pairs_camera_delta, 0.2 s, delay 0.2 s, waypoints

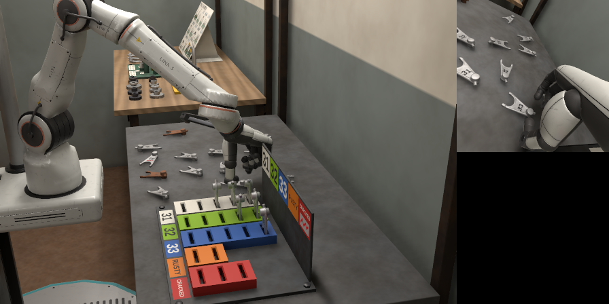R 40 74 1487, 4 92 40, 55 -35 76, 30, tips 23 31 155, 23 102 157, 8 62 105, -14 57 93, -30 56 84. Base. Camera 665, -2 -92 -38

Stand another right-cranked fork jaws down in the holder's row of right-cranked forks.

position x=-3 y=+8 z=+5 grip=-7 thumb thumb_x=+0 thumb_y=+5 thumb_z=-1 index index_x=+1 index_y=-5 index_z=-1 middle middle_x=+0 middle_y=+0 middle_z=+0 ring ring_x=+0 ring_y=+0 ring_z=+0 little little_x=+0 little_y=+0 little_z=+0 | base forward=+0 left=+0 turn_left=+0.0
